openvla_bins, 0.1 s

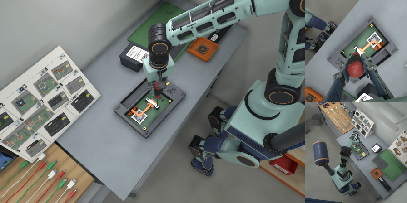R 20 -49 806, 0 45 89, -93 33 -16, 31. Base. Camera 884, 0 -45 -89

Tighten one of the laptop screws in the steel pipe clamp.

129 128 128 128 148 167 0 128 128 128
